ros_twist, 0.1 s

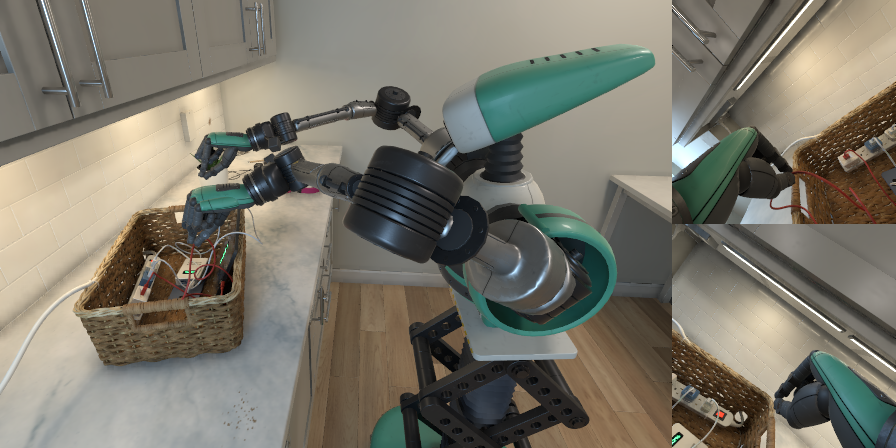R 679 -166 1177, 58 18 -80, 77 22 60, 0, tips 14 39 124, 18 50 125, 7 44 71, -10 41 63, -22 39 57. L 598 102 1151, 45 19 -87, -83 -28 -49, 0, tips 16 -40 125, 17 -51 125, 6 -45 63, -10 -43 56, -22 -42 51. Base. Camera 306 673 1494, 5 -88 -47, -100 -6 1

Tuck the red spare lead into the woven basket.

right_twist: {linear: {x: -0.011, y: -0.006, z: -0.004}, angular: {x: 0.00, y: 0.00, z: 0.00}}
right_gripper: {position: 0.000}
right_thumb: {thumb_x: 0.000, thumb_y: 0.000, thumb_z: 0.000}
right_index: {index_x: 0.000, index_y: 0.000, index_z: 0.000}
right_middle: {middle_x: 0.000, middle_y: -0.001, middle_z: -0.010}
right_ring: {ring_x: 0.001, ring_y: -0.001, ring_z: -0.011}
right_little: {little_x: 0.009, little_y: 0.010, little_z: -0.014}
left_twist: {linear: {x: 0.011, y: -0.003, z: -0.005}, angular: {x: 0.03, y: 0.08, z: 0.00}}
left_gripper: {position: 0.000}
left_thumb: {thumb_x: 0.000, thumb_y: 0.000, thumb_z: 0.000}
left_index: {index_x: 0.000, index_y: 0.000, index_z: 0.000}
left_middle: {middle_x: 0.000, middle_y: 0.000, middle_z: 0.000}
left_ring: {ring_x: 0.000, ring_y: 0.000, ring_z: 0.000}
left_little: {little_x: 0.000, little_y: 0.000, little_z: 0.000}
cmd_vel: {linear: {x: 0.000, y: 0.000}, angular: {z: 0.00}}
